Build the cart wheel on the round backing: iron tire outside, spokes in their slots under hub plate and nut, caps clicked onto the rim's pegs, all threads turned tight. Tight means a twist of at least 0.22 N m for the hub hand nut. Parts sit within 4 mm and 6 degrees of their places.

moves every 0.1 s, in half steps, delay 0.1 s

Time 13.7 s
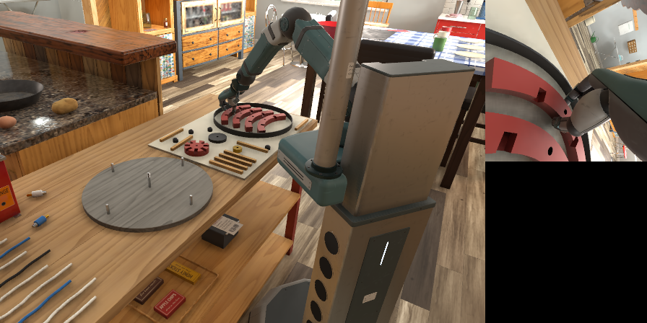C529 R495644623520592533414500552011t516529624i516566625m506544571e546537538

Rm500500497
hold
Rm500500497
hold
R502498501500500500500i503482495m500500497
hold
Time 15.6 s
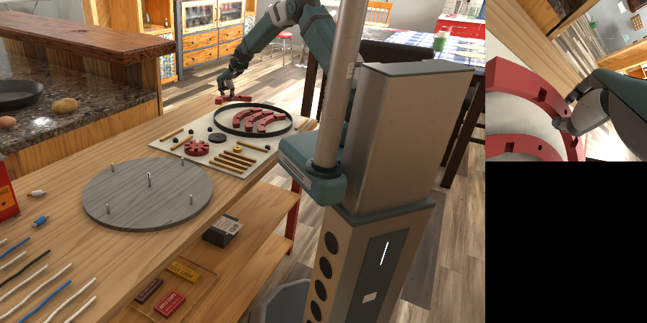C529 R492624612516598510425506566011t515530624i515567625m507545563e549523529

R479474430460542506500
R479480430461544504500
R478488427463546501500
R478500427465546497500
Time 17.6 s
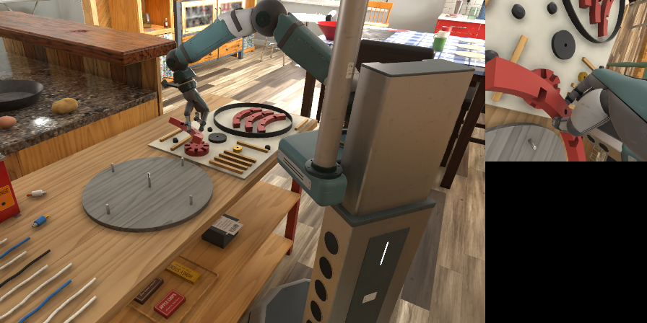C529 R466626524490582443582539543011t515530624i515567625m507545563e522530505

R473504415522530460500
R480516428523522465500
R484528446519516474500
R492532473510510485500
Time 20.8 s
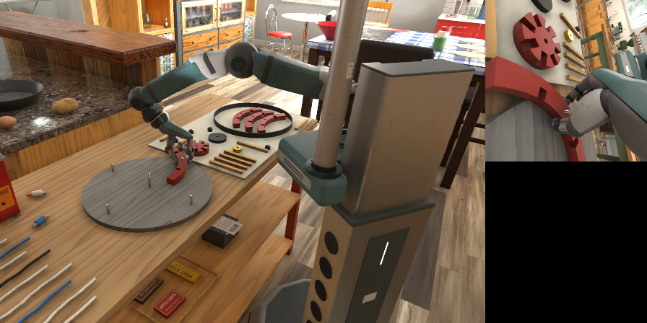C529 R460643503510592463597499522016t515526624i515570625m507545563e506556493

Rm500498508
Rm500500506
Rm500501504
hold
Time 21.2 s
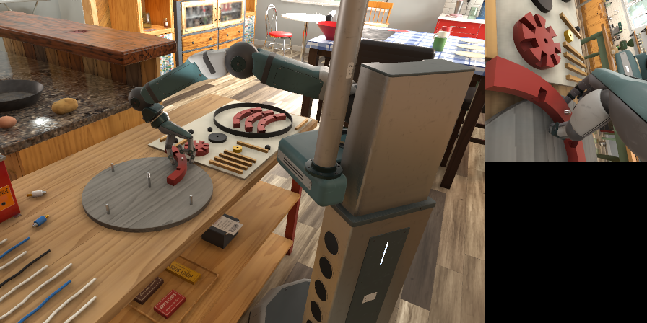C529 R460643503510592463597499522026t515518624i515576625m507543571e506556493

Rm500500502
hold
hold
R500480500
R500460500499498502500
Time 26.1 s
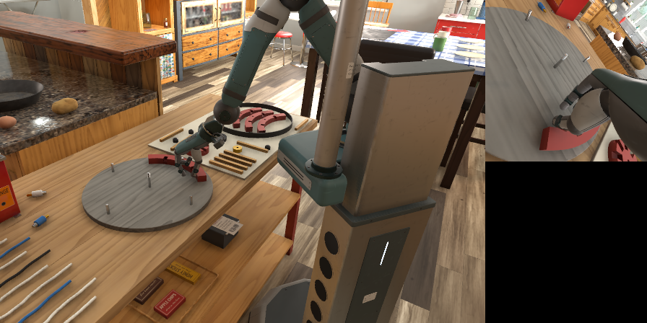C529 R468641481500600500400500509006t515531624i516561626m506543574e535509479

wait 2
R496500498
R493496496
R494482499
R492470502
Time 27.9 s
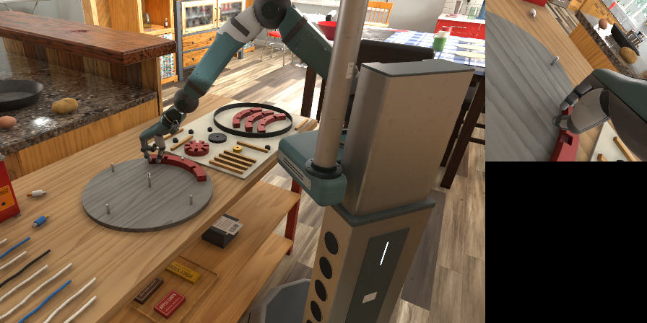C529 R437641499500600498402500521005t515532624i516561626m506543574e523521486

R501500507
R500500504
R500500504
R501500503500500500500
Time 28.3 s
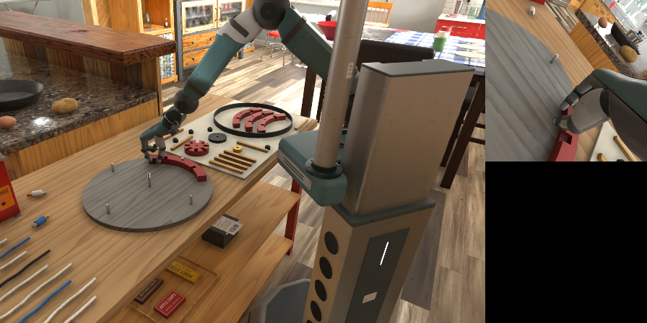C529 R437641500500600499402500521005t515532624i516561626m506543574e523522487

hold
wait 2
R499498502
hold
hold
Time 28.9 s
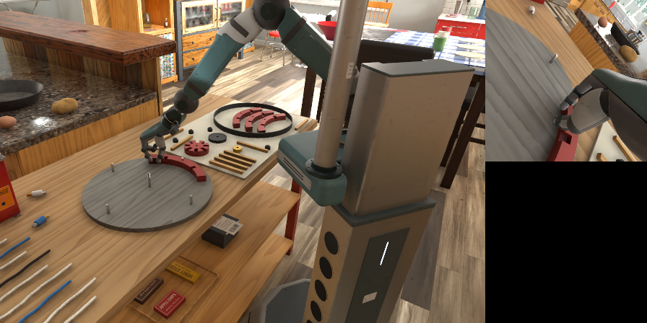C529 R437641500500600499402500521005t515532624i516561626m506543574e523522487

R501500503
hold
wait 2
R502492496
R501482494
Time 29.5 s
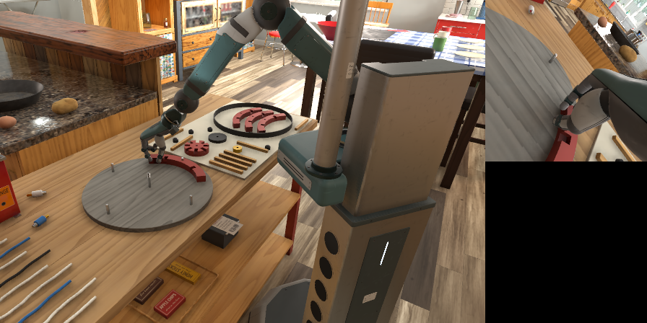C529 R437641501500600499402500521005t515532624i516561626m506543574e523522487

R500468496
R502458501t500495500i500506500
R514448521502500501500t500488500i500512500
R528446545506502501500
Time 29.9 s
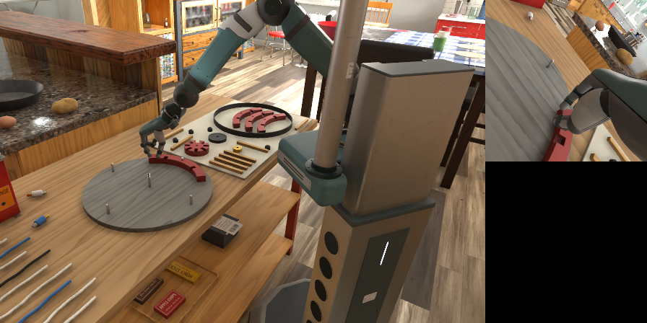C529 R437635500500600499402500521006t515531624i516562626m506543574e526518486

R548464576509504500500
R562488600510508499500
R567500611512510499500
R568500614513510498500
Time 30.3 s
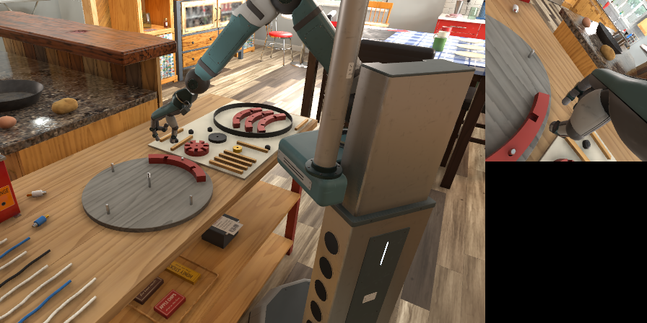C529 R448628517500600505403498525023t515521624i516573626m506543574e535511492

R571500616513510498500
R571500616513510498500
R571500616514510496500
R571500616514510496500
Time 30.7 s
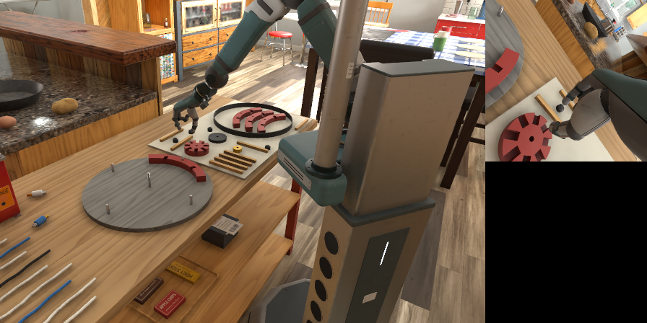C529 R460628538501599513405497531023t515520624i516573626m506543574e540510498

R571502616514510496500
R571502618512510495500
R571500618513510493500
R571500616513510493500
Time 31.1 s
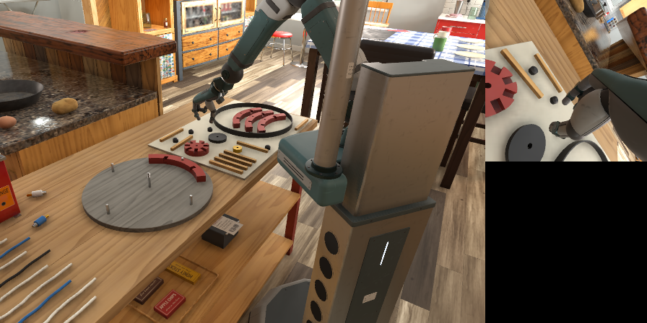C529 R475628562506597522408497538023t515520624i516573626m506543574e545510507

R571500616513510493500
R571500616511510492500
R571500616511510492500
R571500616511508492500
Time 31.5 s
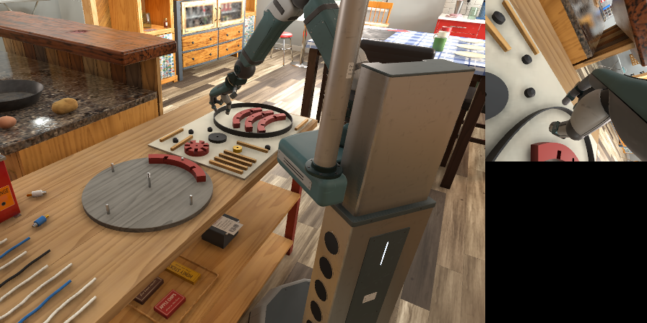C529 R489628586512595529411498545023t515520624i516573626m506543574e550513516

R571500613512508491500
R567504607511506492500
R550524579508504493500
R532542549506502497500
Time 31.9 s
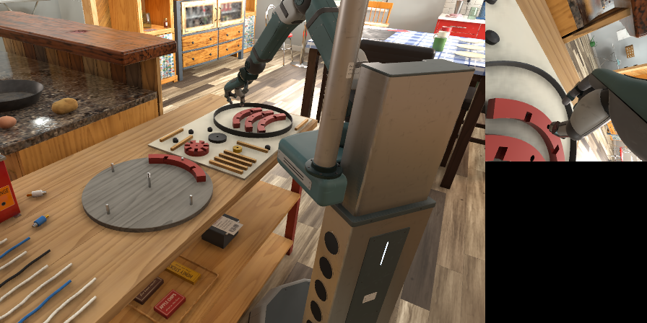C529 R503628609520592535413500550023t515520624i516573626m506543574e554517526

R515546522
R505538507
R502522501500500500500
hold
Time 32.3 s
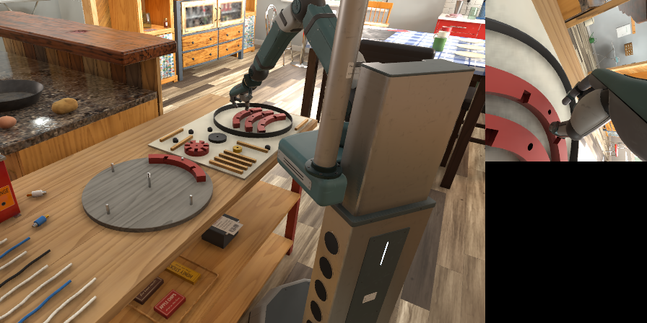C529 R508637616522590537414500550023t515520624i516573626m506543574e553524532

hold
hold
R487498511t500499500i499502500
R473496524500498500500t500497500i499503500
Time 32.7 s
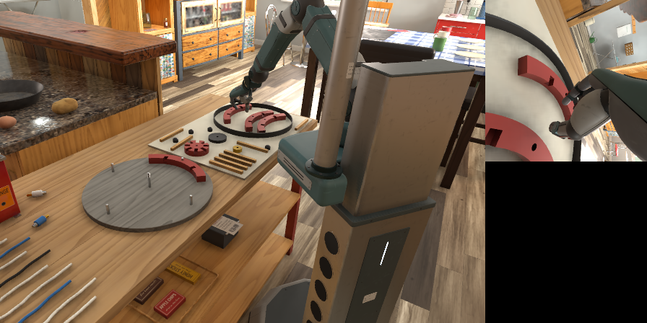C529 R508638616522590537414500551023t515520624i516573626m506543574e553524532

R460498535
R456500540500496500500
R461502534
R471500525
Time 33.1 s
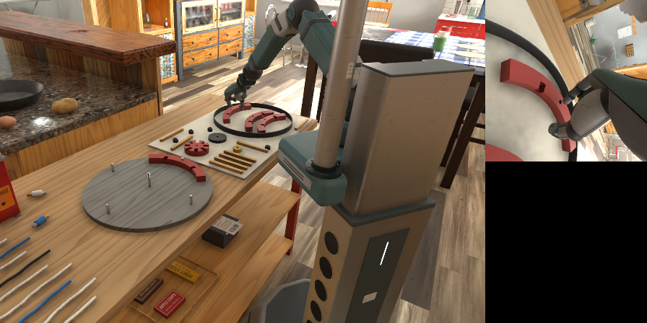C529 R501637622521590537413500549027t515518624i515576626m506543574e550530535

R483498514
hold
hold
hold
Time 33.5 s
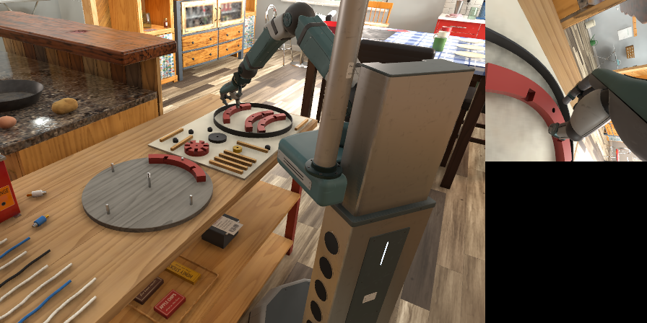C529 R497637626521590537413500548027t515518624i515576626m506543574e548533537

R496512503
R493524505
R494530503
R497526501
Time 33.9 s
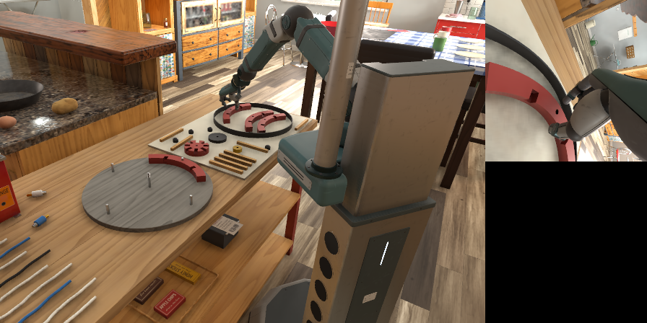C529 R496641627521590537412500548027t515518624i515576626m506543574e548535537

R500520500
R500514500
R500508500
hold
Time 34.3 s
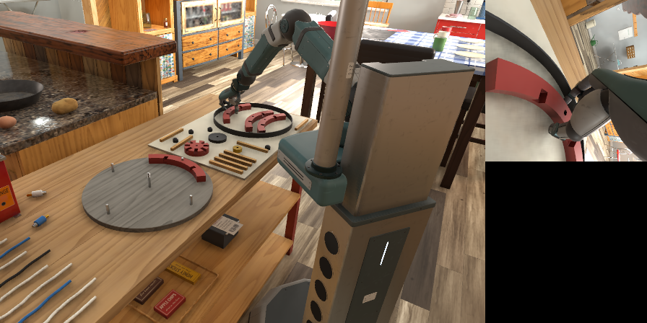C529 R495644627521590537412500548027t515518624i515576626m506543574e547538539

hold
Rt500506500i500494500
hold
Ri500493500
Rt500504500i500493500
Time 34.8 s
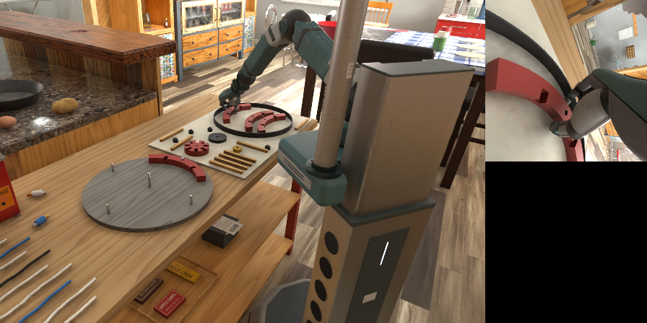C529 R495645627521590537412500548020t515522624i515571626m506543574e547538539

Rt500504500i500493500
Rt500504500i500493500
Rt500504500i500499499
Rt500503499i501494498
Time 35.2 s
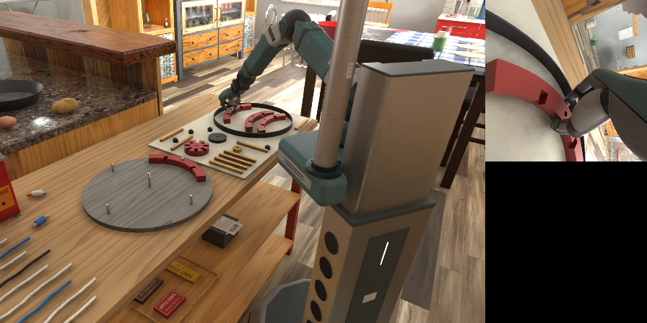C529 R495645627521590538412500548014t515525625i515565626m506543574e547538539

Rt501511497i502487496m500500498
Rt501517495i503481494m500500497
Rt502518495i503481494m500500497
Rm500500497
Rm500500497
Rt501518495m500500497
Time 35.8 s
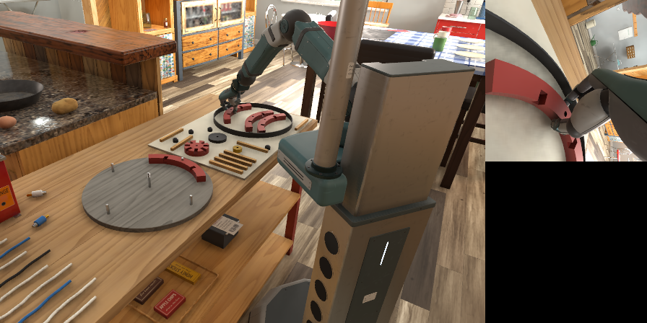C529 R495645627521590537412500548012t516526624i516563625m506544570e547538539

Rm500500497
R500490500
R500472500m500500497
R501446498
R500424496m500500497
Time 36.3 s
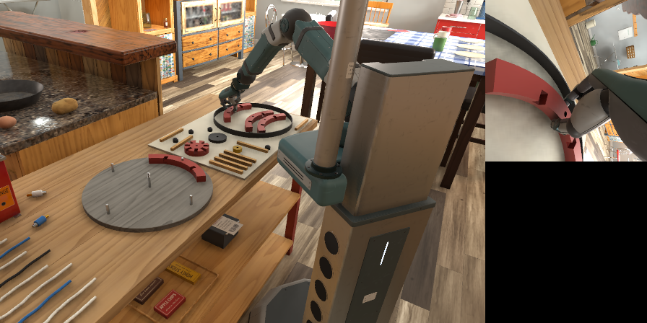C529 R495642627521590537412500548012t515526624i516563625m506544567e547537538

R497426471500496500500
R492446434500492500500
R489470407500490500500m500501499
R488488396500488500500
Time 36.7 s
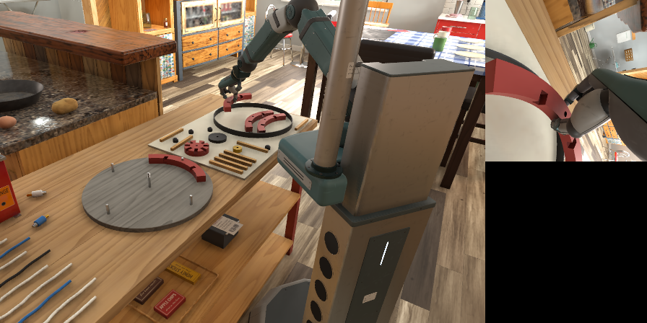C529 R495629620520590538411500546012t515526624i516563625m506544564e549525531

R488498391500488500500
R487500390498486499500
R487500389498486499500
R487500390498484499500
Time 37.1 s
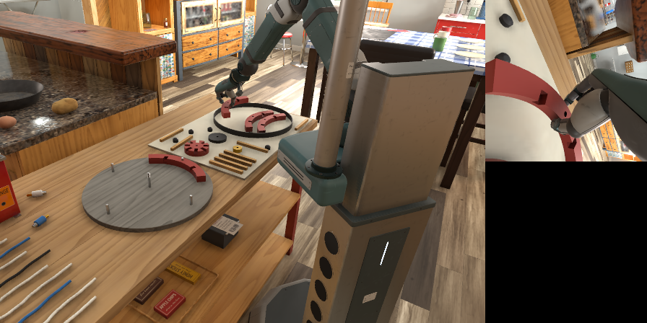C529 R492627598516590540407499538013t515526624i516563625m506545563e550515520

R487500390498484499500
R485500389498482499500
R486500388500482500500
R486500388500482500500
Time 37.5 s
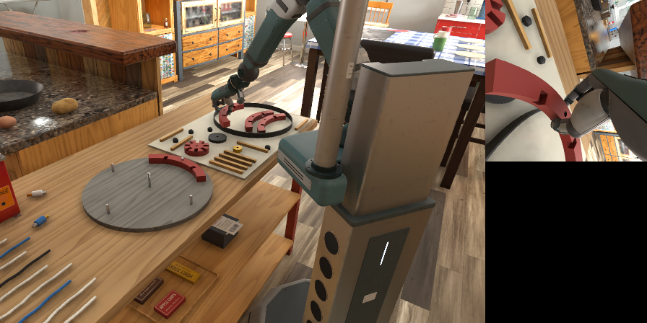C529 R489627575511590542404500526013t515526624i516563625m506545563e550509510

R486500388498480499500t502519494i502483494
R485500389498480499500
R485500389498478499500
R484500387500476500500
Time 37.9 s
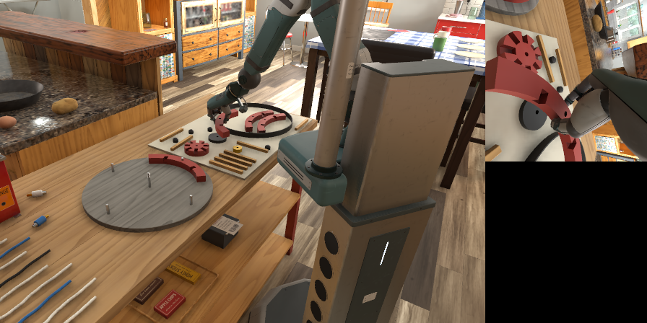C529 R487627552505590543401500512013t516526624i515563625m506545563e551504501

R487500386500476500500
R486500388497476501500
R484500387498474499500
R485500385498472499500
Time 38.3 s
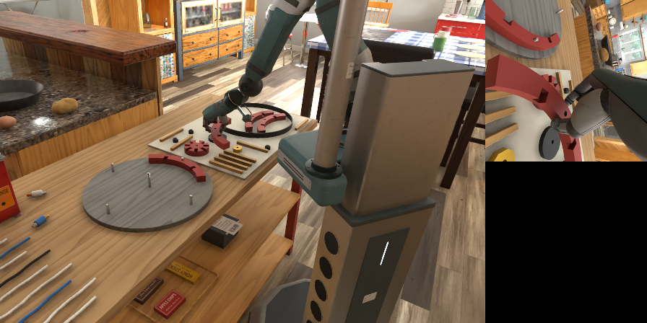C529 R484627529498590543400500495012t516527624i515564625m506545563e552501492

R485500385500472500500
R484500387499472502500
R484500387497472501500
R485500385498472499500
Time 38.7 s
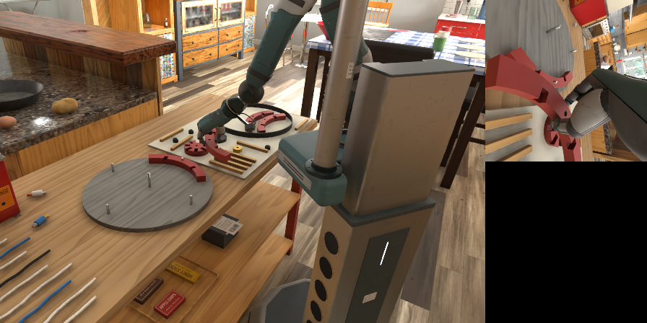C529 R481627506489590542403500475012t516527624i515564625m506545563e552500484

R485500385498470499500t501518495i503482494
R485500385500470500500
R486498383500470500500
R486498383497470501500
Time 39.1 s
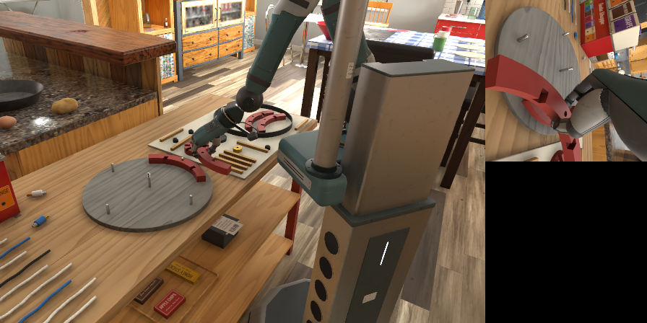C529 R478627480480590539412500453013t516527624i515563625m506545563e551499474

R486500383497472501500
R488500384498472499500
R488506396498474499500
R489518415500480500500
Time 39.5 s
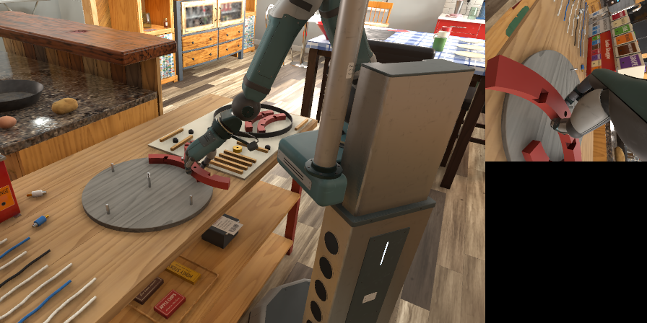C529 R475627460473590534421500438013t516526624i515563625m506545563e550500469

R492530443499488502500
R497532471
R501524489498498499500
R502514496
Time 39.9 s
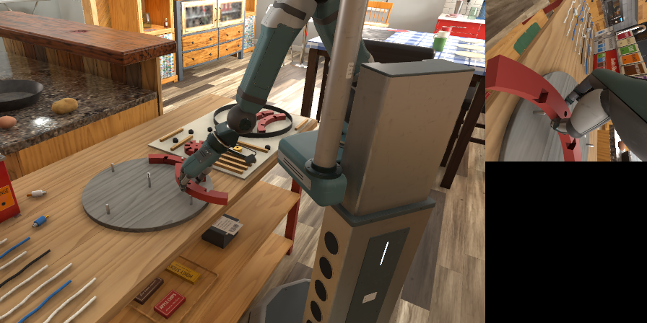C529 R473632448470590531428500431013t516526624i515563625m506545563e544504464

R501506498
hold
hold
R502500501
R506502501502498501500t500518495
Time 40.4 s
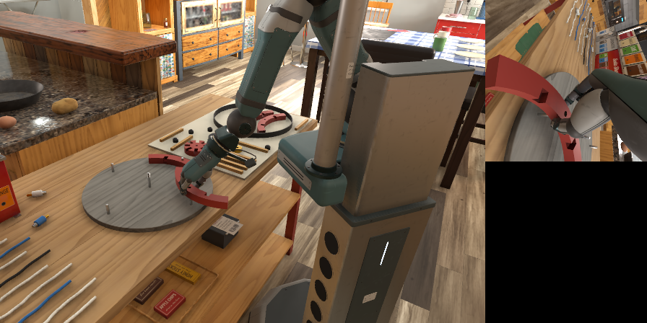C529 R474634448470590531428500431013t516526624i515563625m506545563e542505463

R506506501
R502510501
R500516500
R500522500
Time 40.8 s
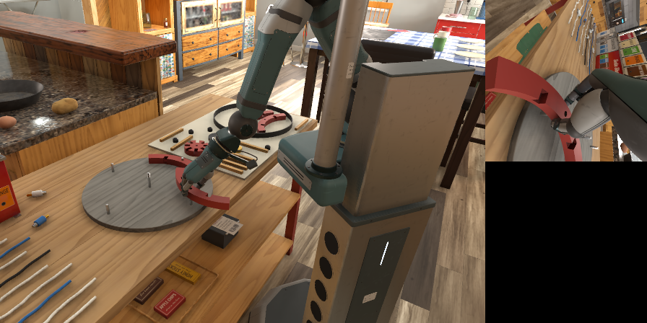C529 R474636448470590531429500430013t516526624i515563625m506545563e542505463

R502524501
R502524501
R500518500
R500514500
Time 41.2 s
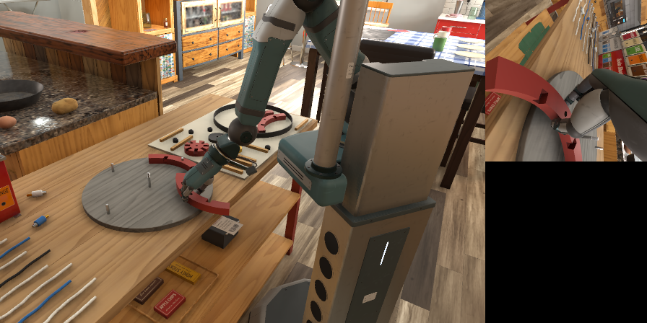C529 R474641448470590531429500430013t516526624i515563625m506545563e537509462

hold
R500502500
hold
hold
Rt500514496i502487496
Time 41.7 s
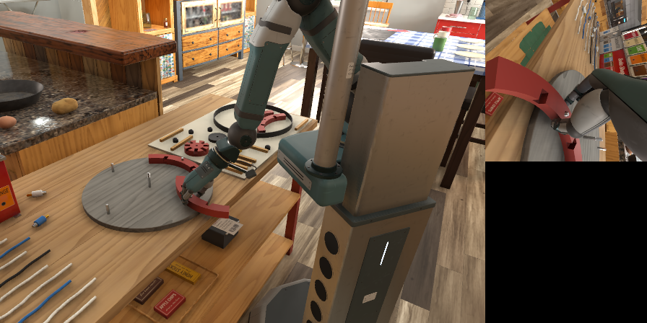C529 R474643448470590531429500430013t516526624i515563625m506545563e535510461

Rt500505499i501495499
Rt500499500i500501500
Rt500497500i500503500
Rt500495500i500505500
Rt500491500i500511500m500500502
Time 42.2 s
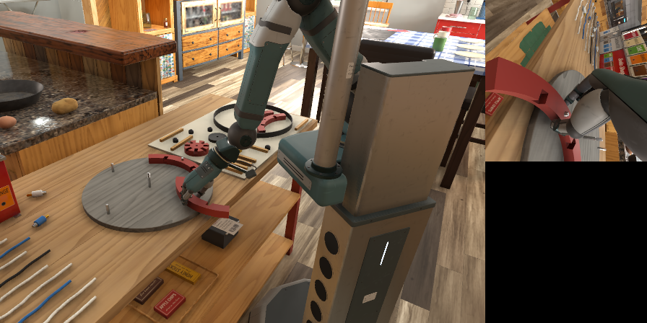C529 R474643448470590531429500430016t515524624i515565626m506545563e535510461

Rt500494500i500509500m500500506
Rt500497500
Ri500501500m500500506
Rt500501500m500500505
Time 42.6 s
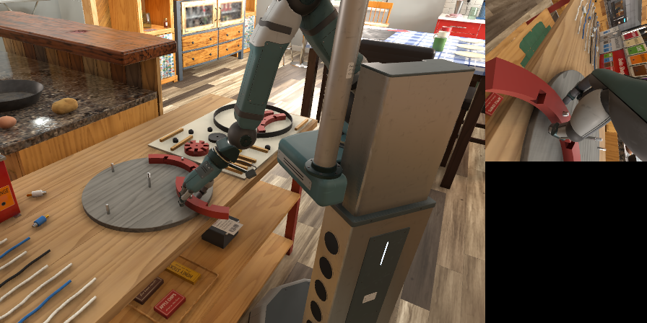C529 R474643448470590531429500430028t515517624i515575625m506544568e535510461

Rm500499505
hold
hold
R502484501
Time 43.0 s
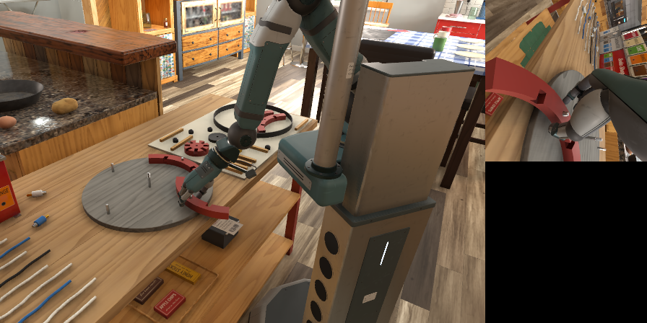C529 R474643448470590531429500430026t515518624i515575626m506544574e535510461

R500466504498504499500t500505500i500494500
R498464524489520494500t500512500i500488500
R496472546479538489500i500487500
R492484561473550487500t500510500i500494500
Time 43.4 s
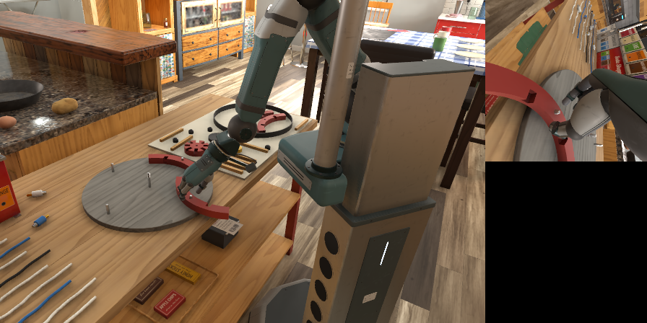C529 R474637450473591530425499434019t515523624i515570626m506543574e540506463

R492492569471554487500t500503500i500496500
R494498570471556487500t500503500
R494500570470556488500t500502499i501493498
R495508563475550491500t499501500i500499500
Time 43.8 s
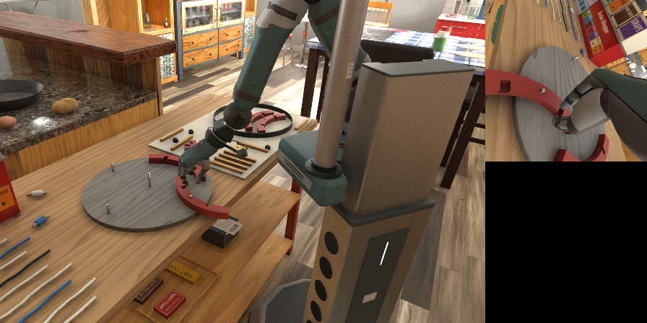C529 R474636462491598517405497468007t516531624i515562626m506543574e542504470

R497518553481540494500
R499526531488524496500t500500501
R498526512i500501500
R489516503
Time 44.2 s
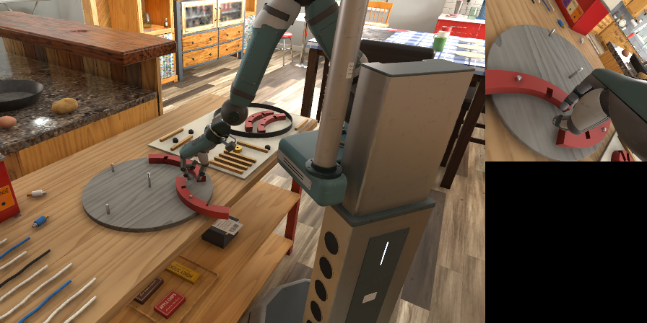C529 R473639471500600503400500497005t515532624i515561626m506543574e539506474

R480506498502498501500
R467500494502496501500
R455500487503494499500
R447500476503490499500
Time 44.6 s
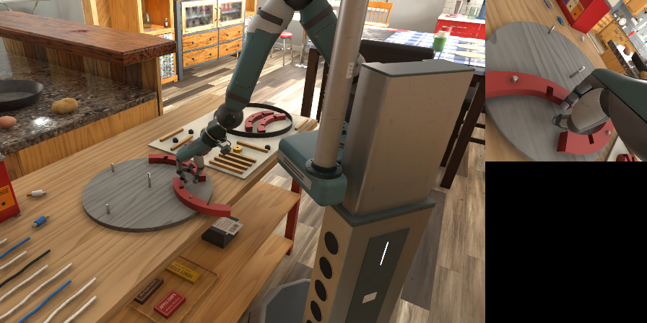C529 R469641471499600503400500496004t515533625i516560625m506543574e535509474

R442500464502488501500
R445500454502488501500
R453500447500488500500
R463498439500486500500
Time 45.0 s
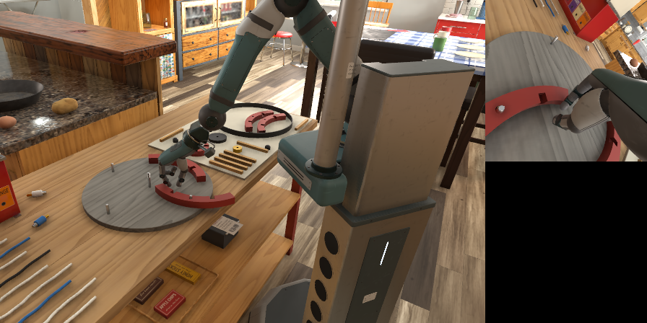C529 R458641464500600505401500488004t515533625i516560625m506543574e531512471

R474500431499486502500
R484500428499486502500
R494500431500486500500
R505500441500488500500
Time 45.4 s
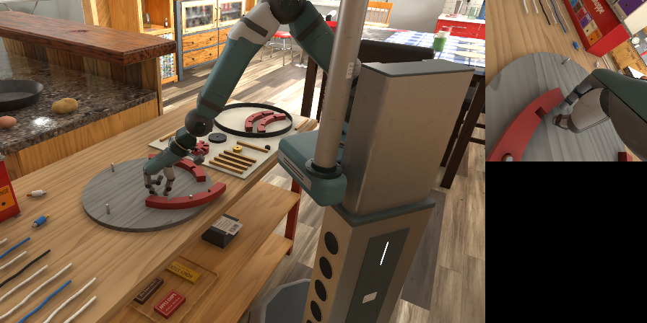C529 R452641451499600505402500479004t515533625i516561625m506543574e528515466

R508498452499492502500
R510498465499494502500
R509500475500496500500i500501500
R507500483500496500500
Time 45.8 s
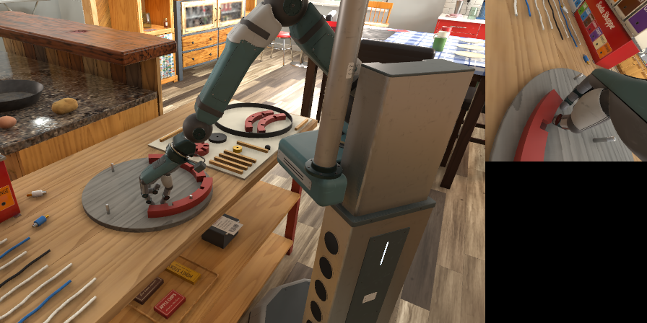C529 R453641441498600505404500472005t515533625i516561625m506543574e529516461

R505500487
Rt501500499
R502500496
hold
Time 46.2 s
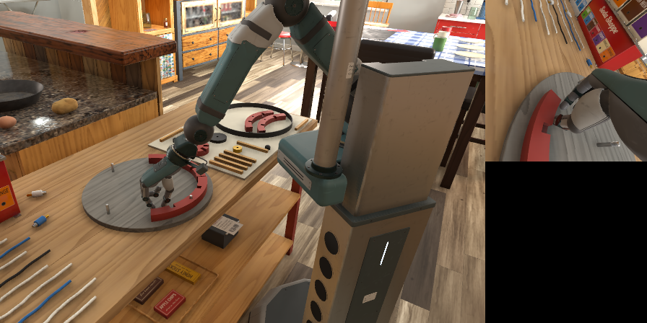C529 R454641439498600505405500470005t515532625i516561625m506544574e529516460

hold
hold
hold
Rt500499501
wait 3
Rt500501500
hold
hold
R499492502
